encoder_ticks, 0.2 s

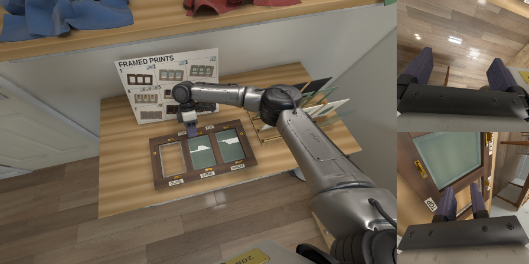R joints 70 21 -90 74 108 -98 -30, 476 -85 922, -64 7 -77, -76 9 64, 26. L joints 35 131 -11 139 134 -84 29, 220 380 1282, 0 0 -100, 0 -100 0, 94. Torso joints 475. Base. Head -20 66. Camera 216 -20 1521, 38 -14 -91, -34 -94 0
2843,2287,1027,2890,3280,928,1708,26,2451,3543,1923,3630,3577,1097,2380,94,475,0,0,2048,1821,2798

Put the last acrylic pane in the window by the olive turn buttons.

2846,2316,1029,2926,3273,932,1714,26,2450,3543,1924,3632,3577,1098,2382,94,475,0,0,2048,1821,2798
